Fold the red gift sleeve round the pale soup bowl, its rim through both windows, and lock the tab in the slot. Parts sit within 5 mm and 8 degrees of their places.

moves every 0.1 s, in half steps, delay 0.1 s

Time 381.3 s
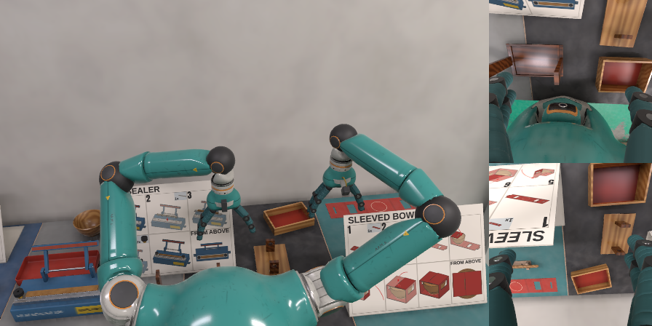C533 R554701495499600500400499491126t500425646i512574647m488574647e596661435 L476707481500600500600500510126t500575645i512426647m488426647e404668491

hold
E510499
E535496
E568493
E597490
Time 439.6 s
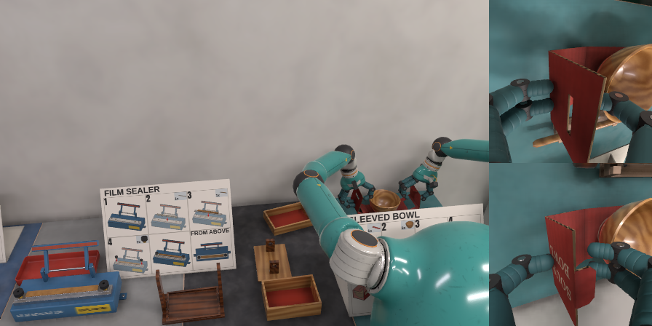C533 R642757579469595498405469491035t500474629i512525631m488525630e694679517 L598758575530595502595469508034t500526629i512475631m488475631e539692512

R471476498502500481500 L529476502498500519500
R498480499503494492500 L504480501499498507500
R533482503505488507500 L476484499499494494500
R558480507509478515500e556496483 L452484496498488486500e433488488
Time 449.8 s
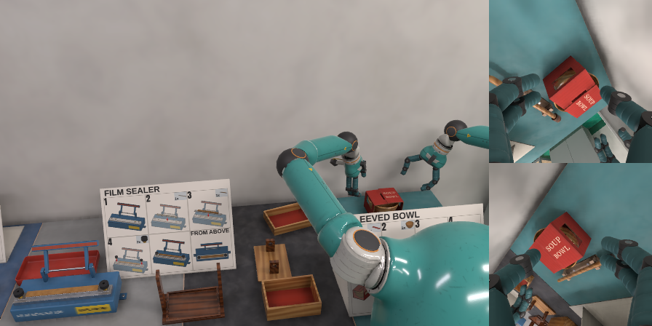C533 R644736578461591512573538444070t500456644i512543646m488543645e709674510 L593738575534590525546461580070t500544644i512457645m488457645e524671506

hold
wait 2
L500500500
L500498500
hold
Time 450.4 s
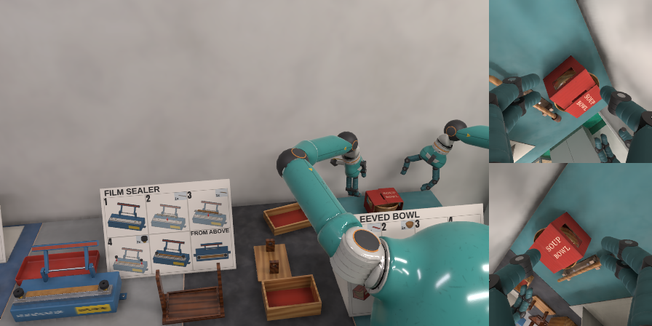C533 R644736578461591512573538444070t500456644i512543646m488543645e709674510 L593738575534591525546461580070t500544644i512457645m488457645e524671506

hold
hold
hold
hold
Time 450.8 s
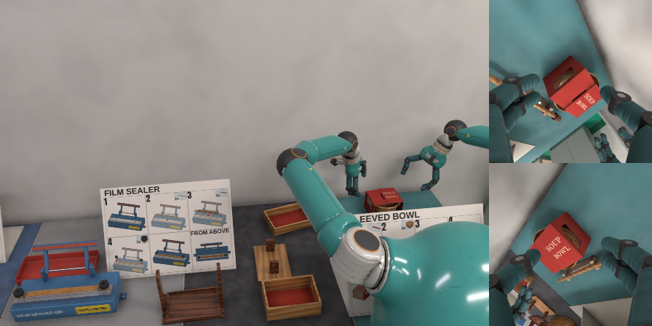C533 R644736578461591512573538444070t500456644i512543646m488543645e709674510 L593738575534591525546461580070t500544644i512457645m488457645e524670506

hold
hold
hold
hold
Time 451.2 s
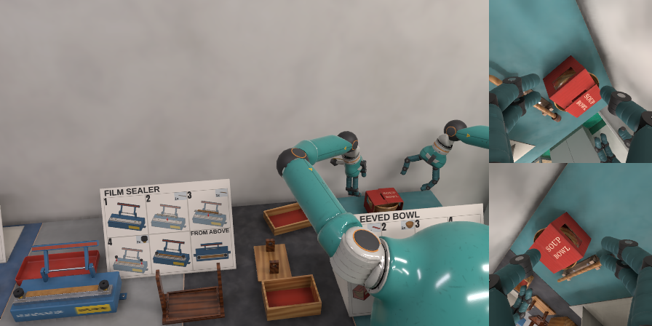C533 R644737578461591512573538444070t500456644i512543646m488543645e709674510 L593738575534591525546461580070t500544644i512457645m488457645e524670506

hold
hold
hold
hold
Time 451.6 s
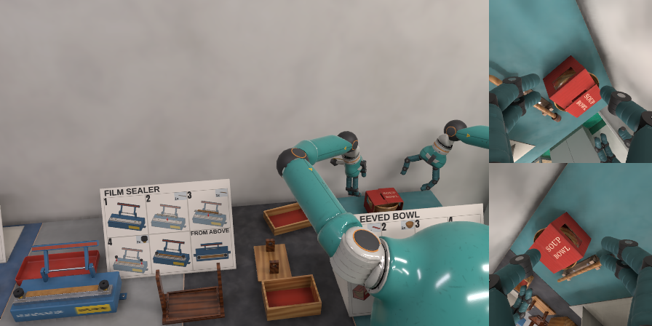C533 R644737578461591512573538444070t500456644i512543646m488543645e709674510 L593738575534591525546461580070t500544644i512457645m488457645e524670506

done
